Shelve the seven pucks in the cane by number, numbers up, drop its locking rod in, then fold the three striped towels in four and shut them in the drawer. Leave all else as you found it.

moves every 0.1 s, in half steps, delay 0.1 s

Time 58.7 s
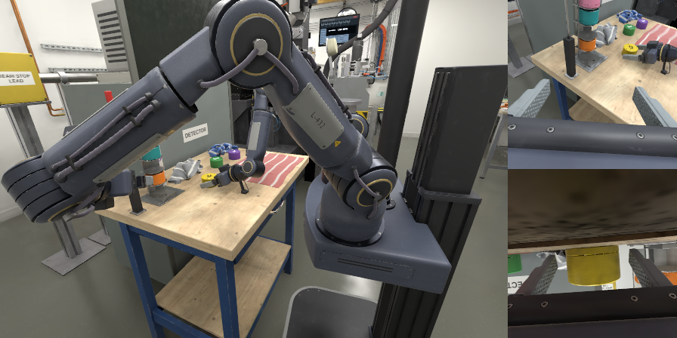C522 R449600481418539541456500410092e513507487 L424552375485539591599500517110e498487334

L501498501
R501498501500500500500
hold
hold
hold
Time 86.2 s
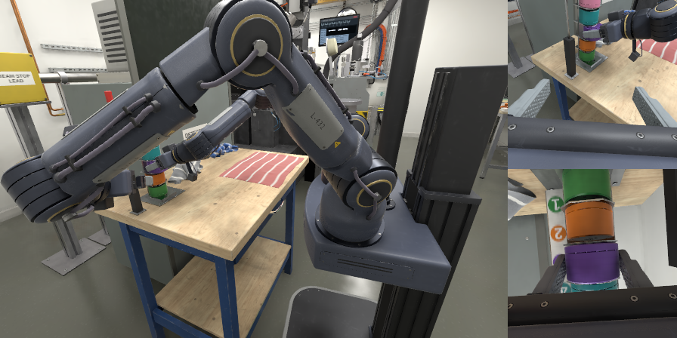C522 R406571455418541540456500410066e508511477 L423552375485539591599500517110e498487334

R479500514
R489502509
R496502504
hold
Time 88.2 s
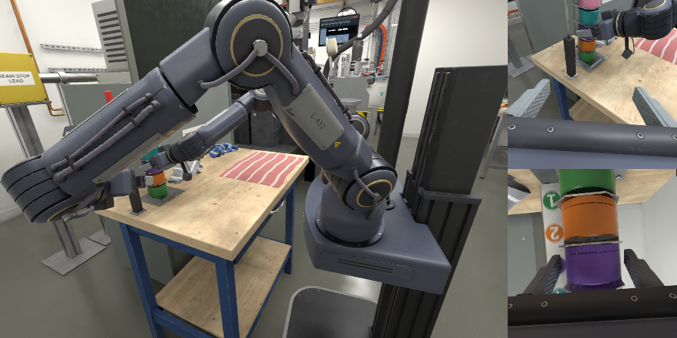C522 R402572458418541541455500411082e507514477 L423552375485539591599500517110e498487334

R554498476 L502484537490476493489
R564496472 L503480544486470492500
R563498473 L502484540486470492484
R566496479500498500500 L502482540487472491500
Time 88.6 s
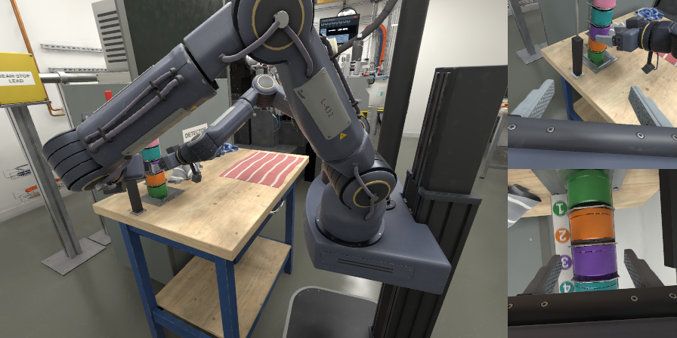C522 R414571452418541541456500410082e510508477 L423549383469548582593497536094e508478339

R568490491500494503504 L502482540487472491494
R563480517499484507500 L503482541486470492500
R558474540498474511507 L505482539486470492495
R556470557499470513500 L503480541486472492500
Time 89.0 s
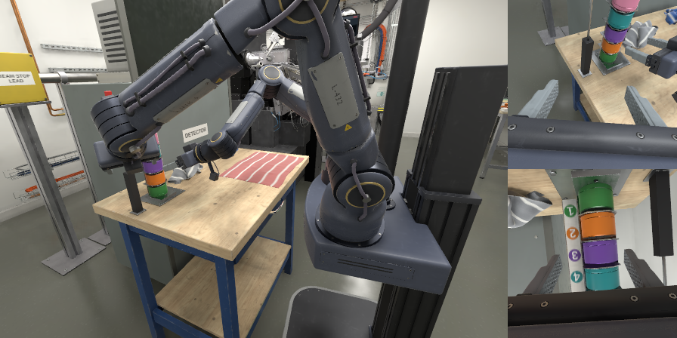C522 R426568453413538533464498407086e514502482 L423546391458557570584496554083e514473342

R552470559499470513503 L503482538488472492494
R552466561499468513500 L502482537488470492500
R554466560499468513503 L500480535486472492495
R553468557499468513500 L499480534487472491500
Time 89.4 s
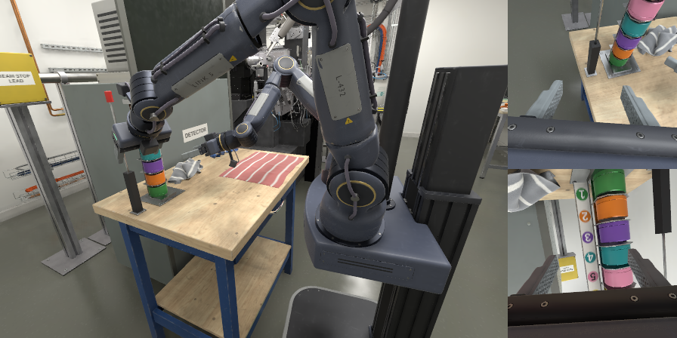C522 R439561467404528508490495401095e536493505 L423542400448568552569498573072e522468350

R553468557498468511503 L496478531490472493496
R553468557498470511500 L491472530499478504500
R553468557499470513503 L489470530508486515500
R553468554499470513500e608532569 L487474526511492521500
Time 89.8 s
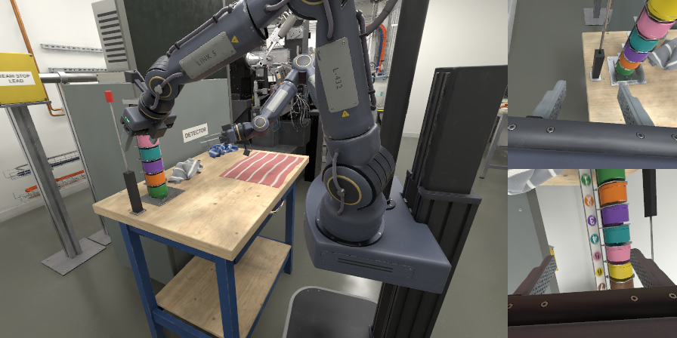C522 R449555478403520488511494401101e552492517 L421537406440568541557500582068e524466357

R549472550499472513503e603550568 L487474523512496522496
R539476541499476510500e592564563 L491478516511496521500
R525484529499484507500e569568552 L493484507508498515500
R518488519500490506500e553578546 L496488504507500510500
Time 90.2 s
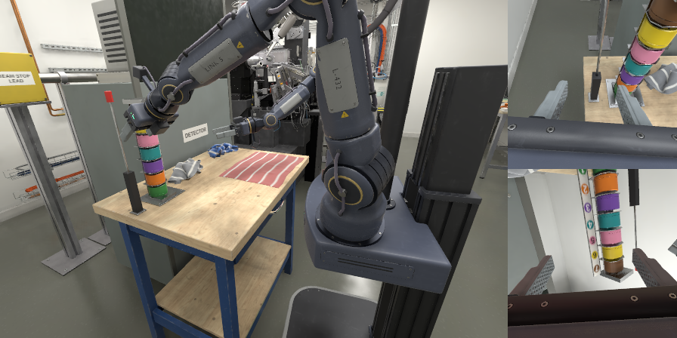C522 R459550489406513469531495405104e578504534 L418532411429554544554502584064e524466355

R516488512500490506500e550602549 L496488504506498508500
R516488512499490504500e553632549 L497490506503498508500
R516488515499490504500e544676541 L496490507503500508500
R518488519500492506503e534708523 L496490504506500508497e491504492
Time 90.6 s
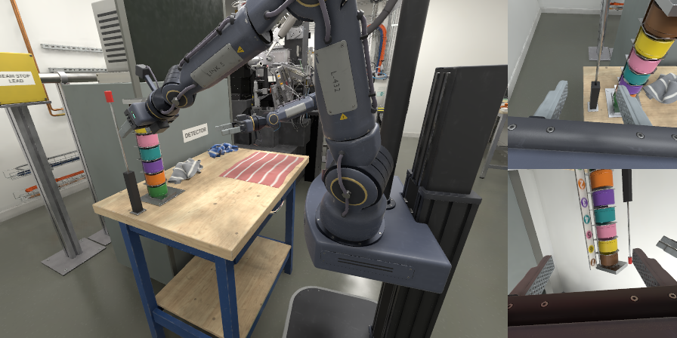C522 R462548492408511463536495407104e586522541 L417530412425549545553502585064e523466353

R525484529500488506500e522710496 L492484506508498512507e483512474
R534480540499484507500e515678478 L488478510511498518500e474518460
R541476535499478510506e504626472 L486476509512498519505e472520463
R548472542499474510500e497596470 L486470515514498523500e466522466
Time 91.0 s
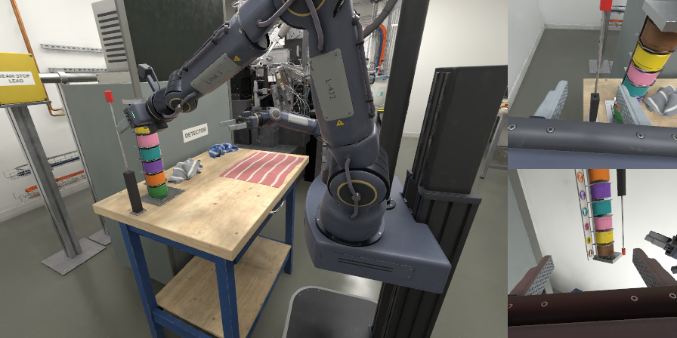C522 R469544500412505452548498412110e593569540 L414527415420537547551502586061e519470346

R553470549498470511500 L482466516515496528506e462526470
R535480530498480509500 L482464519517496529500e461528480
R513490507499492504500 L482462519517496529504
R501496496 L482462516517498529500
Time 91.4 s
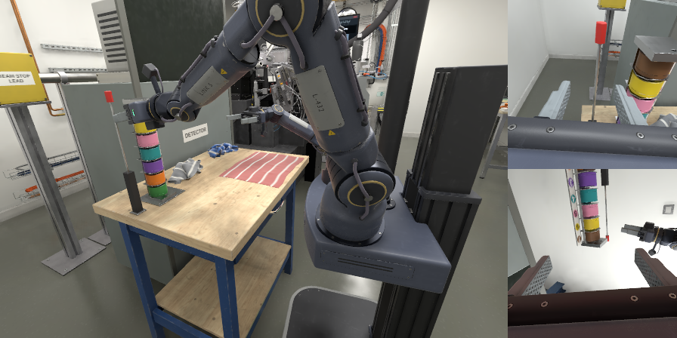C522 R477540508419500441559500419110e592579537 L411520418414517547548503587055e513474342

L482464516517498529497
L482466516517496529500
L484466518517496529500
R503498497 L485464516517496529500
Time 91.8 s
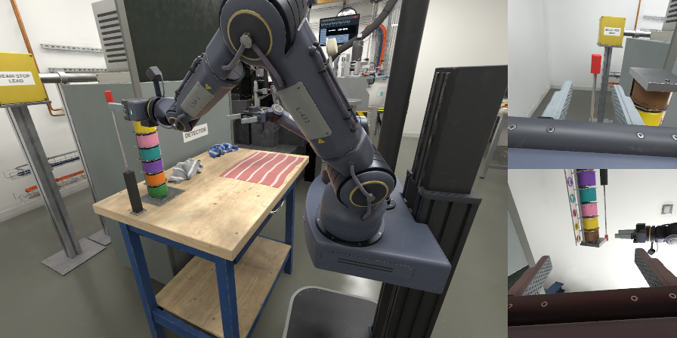C522 R477540507420500441559500420110e592579537 L406513422411492546546502589052e504480342

L486466515515496528500
L492478509511498518500
L497492503505500507503
hold
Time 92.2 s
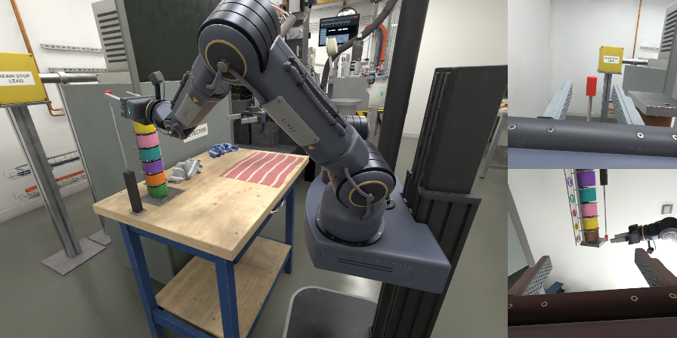C522 R477540507420500441559500420110e592579537 L404507425413474542544500590052e496485344

L503498497
hold
L503498497500500500503
L501500499500500500495
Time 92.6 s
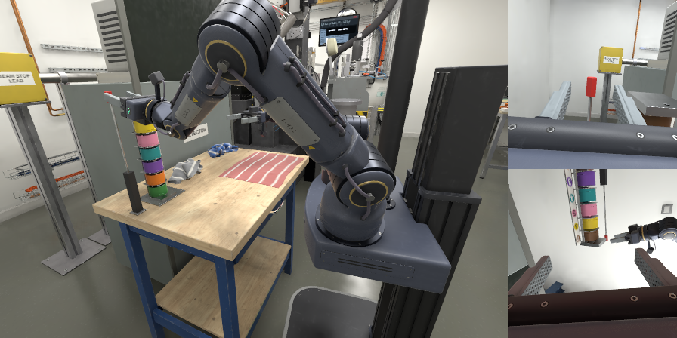C522 R477540507420500441559500420110e592579537 L404507425413474543544501590055e496485344

L501500499
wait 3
L503498497
R500498494 L501498496
hold
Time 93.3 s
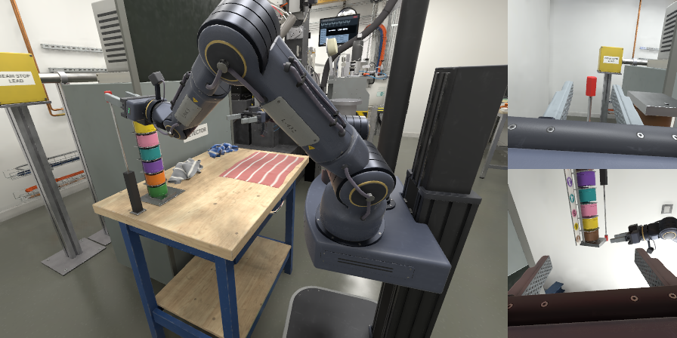C522 R477540507420500441559500420110e592579537 L404507425413474543544501590050e496485344

L501498496
hold
hold
L487498505500500500495
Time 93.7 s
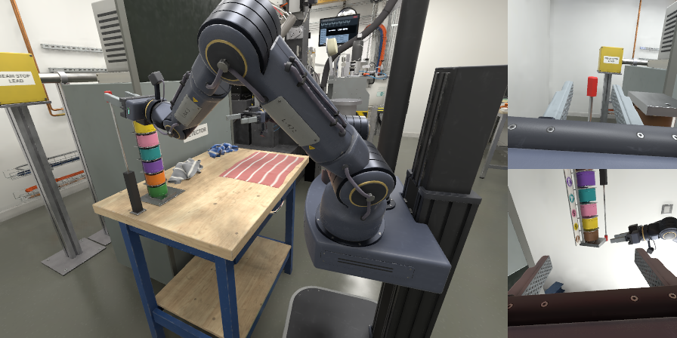C522 R477540507420500441559500420110e592579537 L404507425413474543544501590050e496485344

L472496513500500500491
L465496517
L467494516500500500486
L468494514
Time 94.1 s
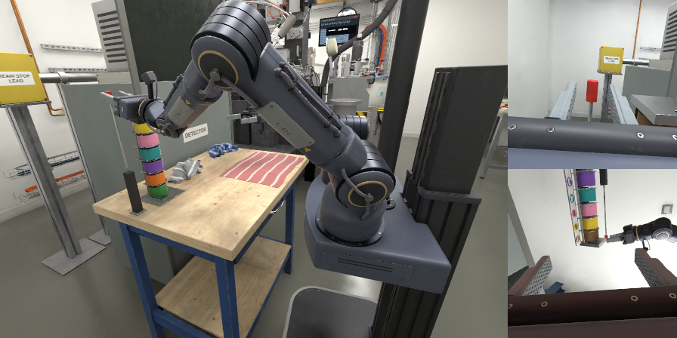C522 R477540507420500441559500420110e592579537 L396506428413474543544501590036e492489347

L469496513
L482496505
hold
hold
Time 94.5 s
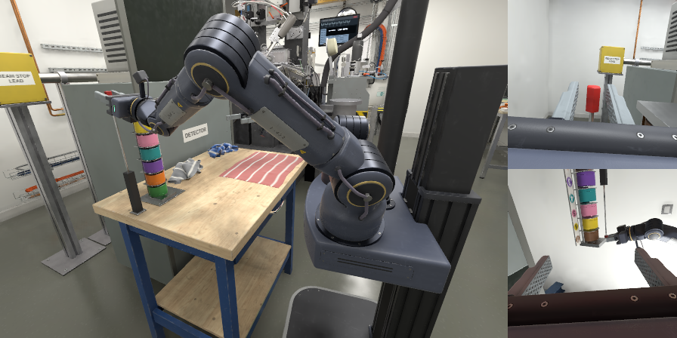C522 R477540507420500441559500420110e592579537 L392506430413474543544501590036e489491350

hold
L501498499503500500494
hold
L501500499500500500500
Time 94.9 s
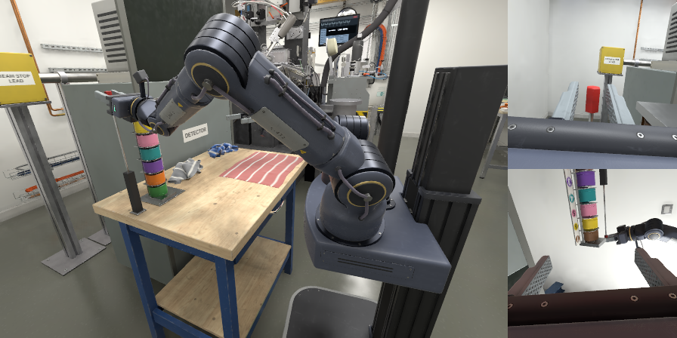C522 R477540507420500441559500420110e592579537 L392506430413474542544500590036e489491350

L503498497500500500494
L503498497
L503498497500500500494
hold
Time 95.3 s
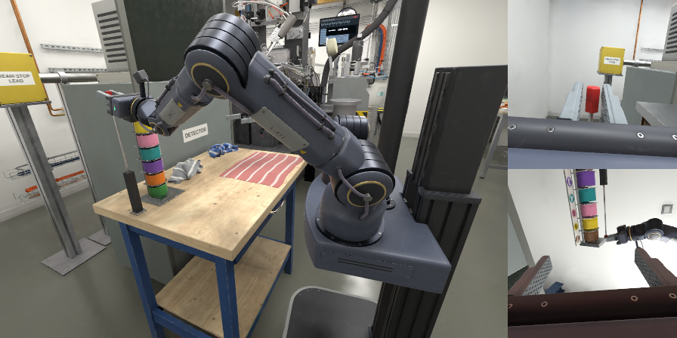C522 R477540507420500441559500420110e592579537 L392506430413474542544500590018e489491350

L501498499500500500494
hold
hold
hold
L503498497500500500494
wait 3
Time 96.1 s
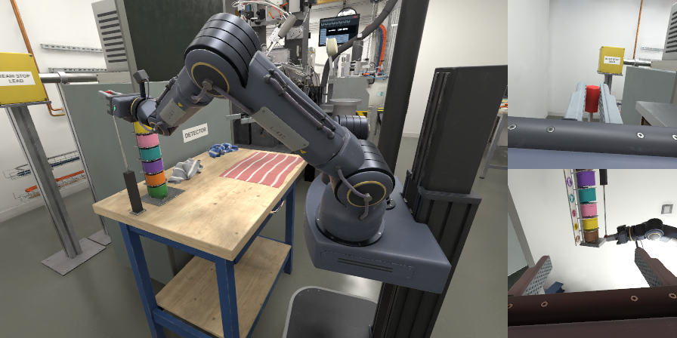C522 R477540507420500441559500420110e592579537 L392506430413474543544500590017e489491350

R501490499e499486501 L501490499e494498495
R501474499e499472501 L501474499e494484495
R503460497e497460503 L501458496e499466499
R503448497e496452504 L503446497e501456501
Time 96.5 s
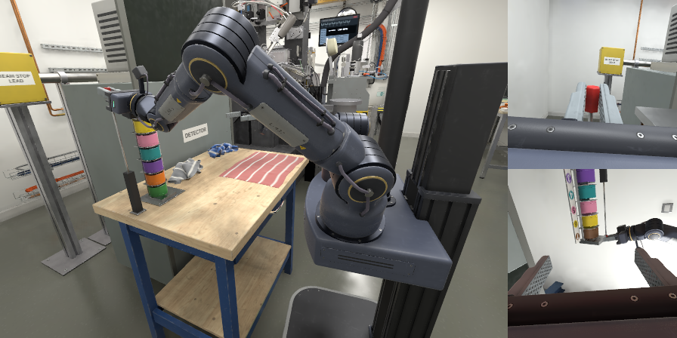C522 R477536507420500441559500420110e592576537 L392502431413475543544500590017e489489349

R501448499e494452503 L503448497e501456501
R501454499e496456502 L503454497e499460501
R501462499e497462500 L500462497e497464503
R503460497e497460500 L501460499e497462503
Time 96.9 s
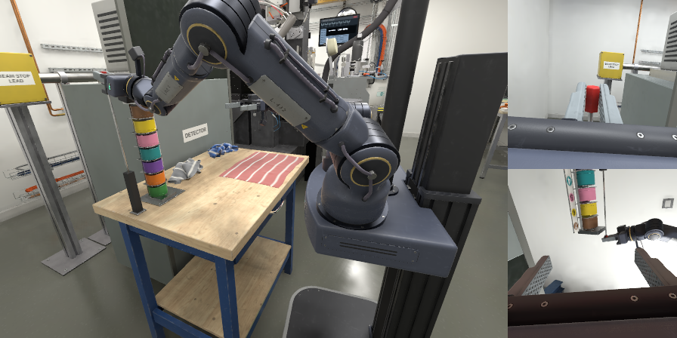C522 R477526507420500440560500420110e591566538 L392492430413474542544500590017e490479349

R503462497e497462500 L503460497e497462500
R501468499e497466497 L503466497e494466500
R501484499e498482496 Le493480502
L501496499
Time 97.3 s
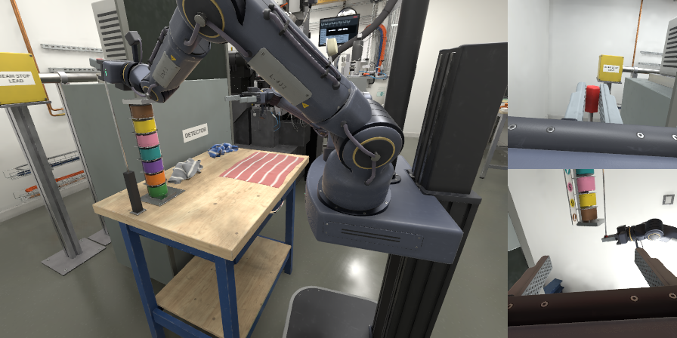C522 R477519507420500441559500420110e592557537 L392485430413474543544500590017e489470349

hold
hold
hold
R503486497501498499500 L503462497
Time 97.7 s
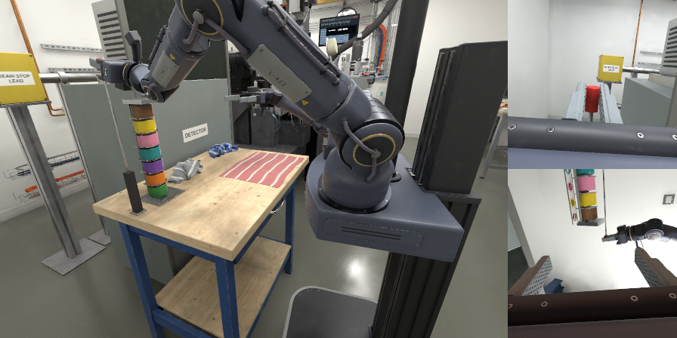C522 R477519507420500441559500420110e592558537 L392485431413474543544500590017e489470349

R503478497504498496500 L503430497
R503474497504500496500 L504414498
R503474497503500497500 L504420498
R501474499503500497500 L503420497
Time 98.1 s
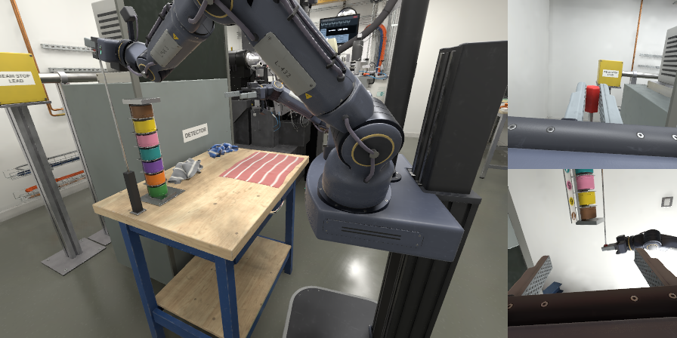C522 R477514507420503440560500420110e591551540 L392469431413475543544500590017e495464350

R501474499504500496500 L503416497
R503474497504500496500e495472509 L506412497
R503476497503500497500e492478506 L507410498
R501476499503500497500e492478506 L508408500
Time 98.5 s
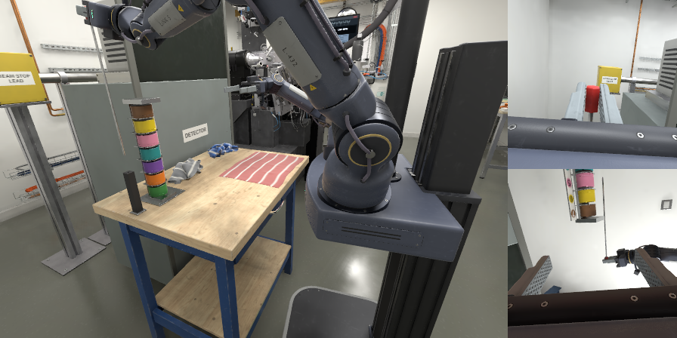C522 R477509507420507440560500420110e591546541 L392453431413474543544500590017e499460351

R501474499504500496500 L508406500
R503474497504500496500 L508408500
R503474497503500497500 L508408500
R503476497503500497500 L508410500
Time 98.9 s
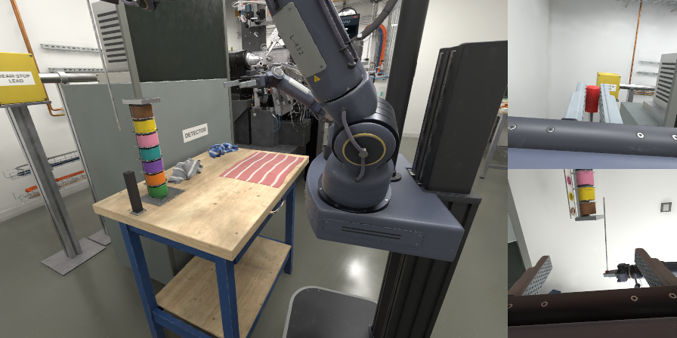C522 R477504507421511440560500420110e590540543 L393433431413475543544500590017e505454355

R503476497503500497500 L508416500
R503482497503500497500 L509434502
R501486496 L509456505
R500488497501500499500 L509464505
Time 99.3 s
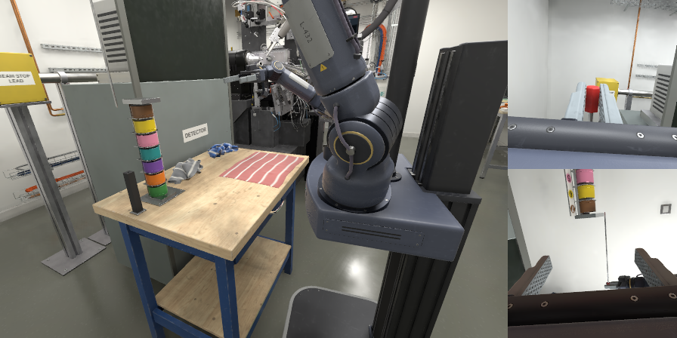C522 R477500507421514440560500420110e590534544 L395417432413474543544500590017e511450366

R501488499501500499500 L506468503
R503488497501500499500 L513464509501500501500e524502571
L527462527501504501500e523506570
L537466545499508501500e521506557
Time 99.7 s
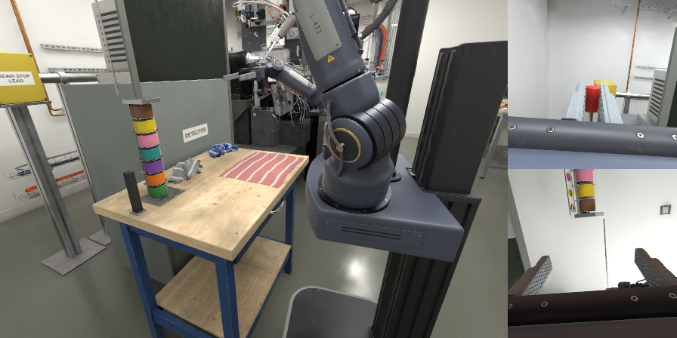C522 R477498507421515440560500420110e589531544 L398409437414474544546500589017e518449383

L538480551499508501500
L536492552501508501500
L538498554501508501500
L536502549500508500500
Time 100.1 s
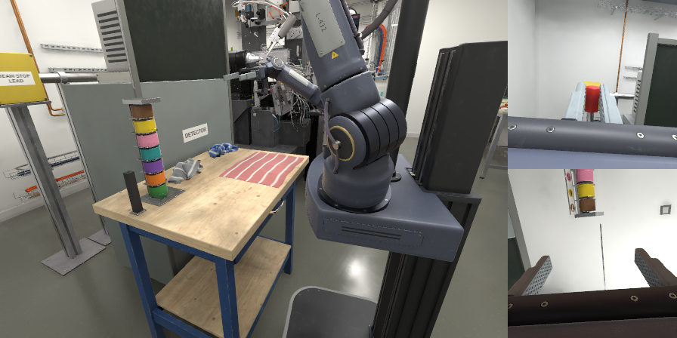C522 R477498507421515441560500420110e589531544 L405407448417473549551500586017e521449388

L524510530
L512514514
L504508501
L503504497
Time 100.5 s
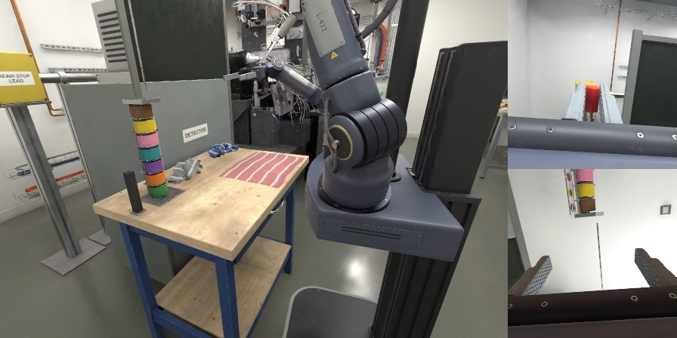C522 R477498507421515441560500420110e589531544 L409409455418474551553500585017e523448389

hold
hold
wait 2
L503498494
hold
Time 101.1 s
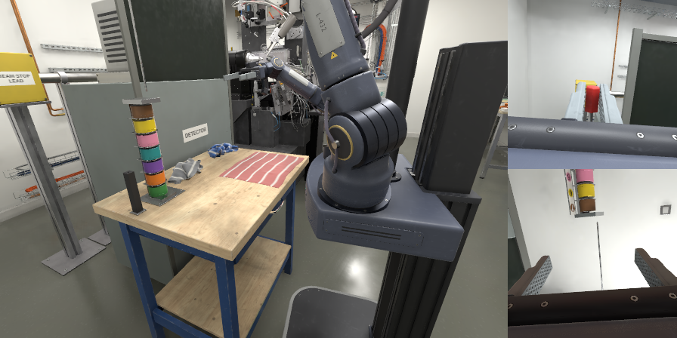C522 R477498507421515441560500420110e589531544 L410409455418474551553500585017e523448389

hold
L503498494
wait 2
L501502496
L501510496
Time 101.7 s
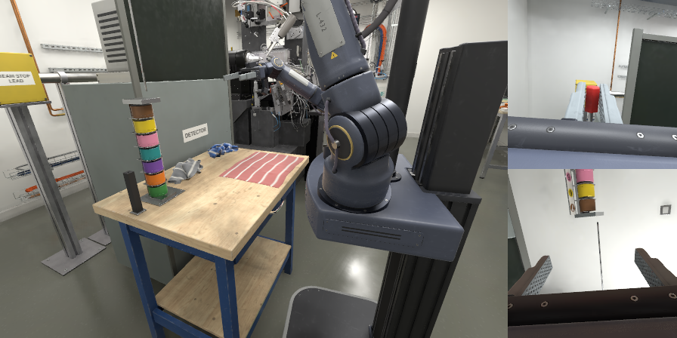C522 R477498507421515441560500420110e589531544 L410409454418474551553500585017e523448388

L500516494
L500516494
L501516496
L503516497
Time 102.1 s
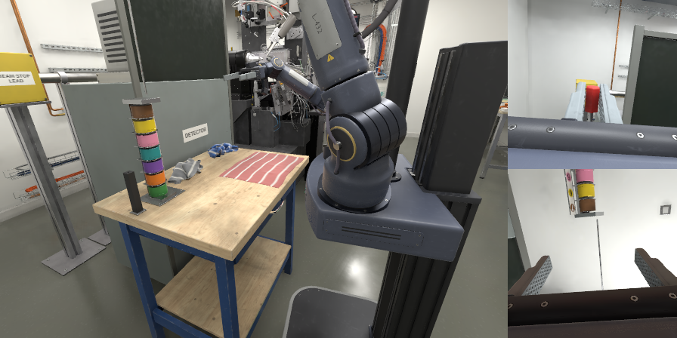C522 R477498507421515441560500420110e589531544 L409412454418474551553500585017e521447382

L503514494e480504471
L501514496e480504474
L501516496e484504479
L503516497e486504482
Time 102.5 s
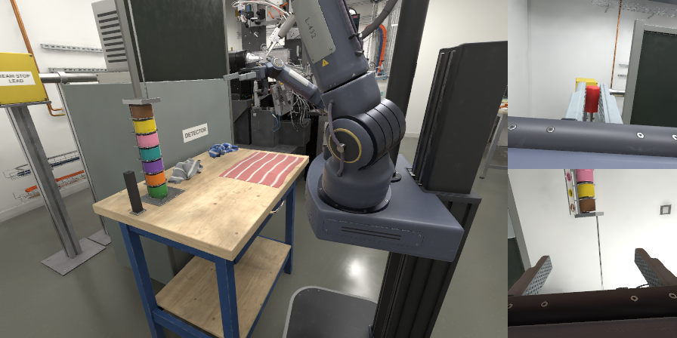C522 R477498507421515441560500420110e589531544 L409416454418474551553500585017e517448376

L503516497e488504486
L501514496e490504488
L501510496
hold
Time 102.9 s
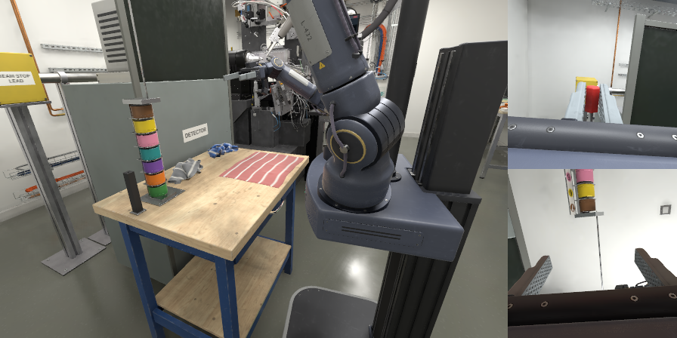C522 R477498507421515441560500420110e589531544 L409420455418474551553500585017e515448372

hold
L501502496
L501522496
L501542496
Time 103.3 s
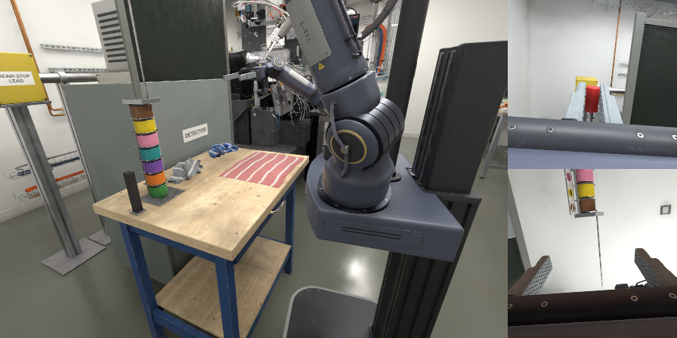C522 R477498507421515441560500420110e589531544 L409421455418474551553500585017e514449370

L501550496
L503550497
L503550497
L503550497
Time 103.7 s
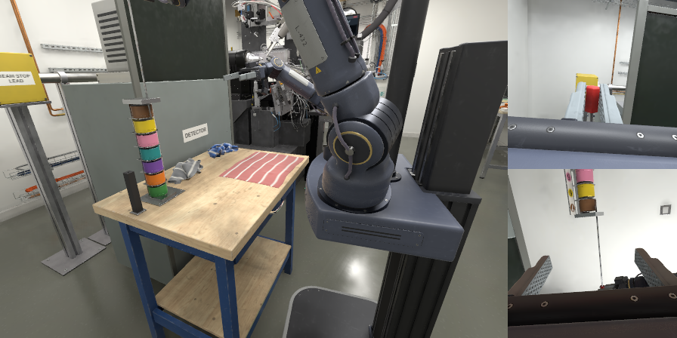C522 R477498507421515441560500420110e589531544 L409431454418474551553500585017e511450367

L501552496
L501550496
L503548497
L503550497
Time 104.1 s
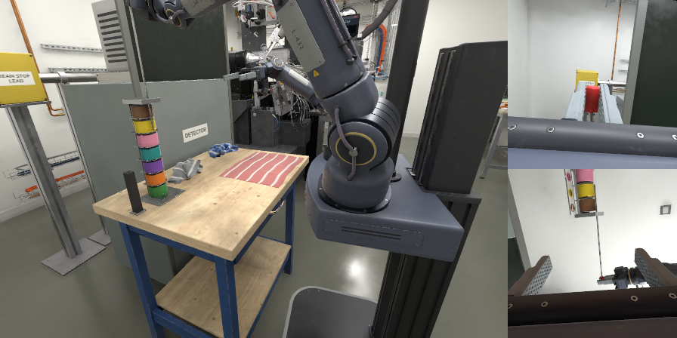C522 R477498507421515441560500420110e589531544 L409443454418474551553500585017e508452364

L501552496
L501550496
L500550497
L501550499e477516498
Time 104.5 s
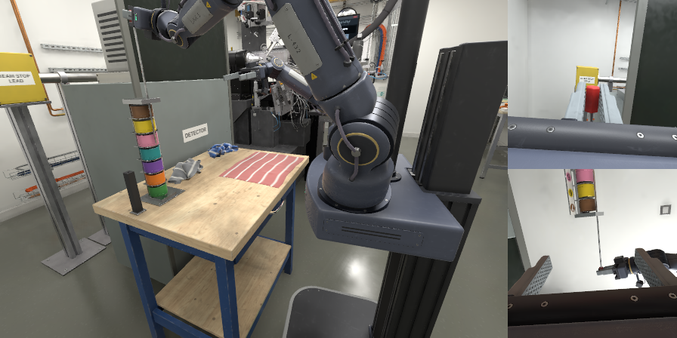C522 R477498507421515441560500420110e589531544 L410454454418474551553500585017e505454363

L503552497
L501550496
L503550497
L501550499
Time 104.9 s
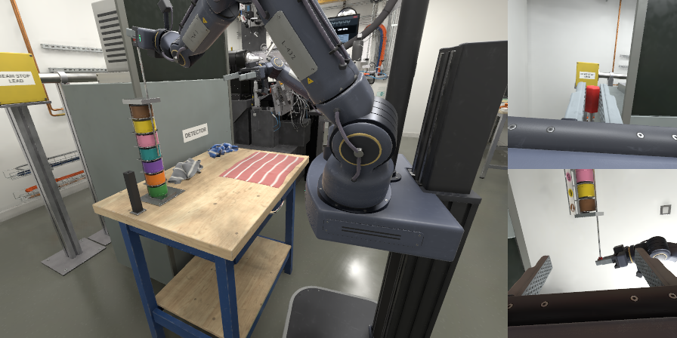C522 R477498507421515441560500420110e589531544 L410466454418474551553500585017e501457363

L501550496
L501552496
L503552497
L501550499
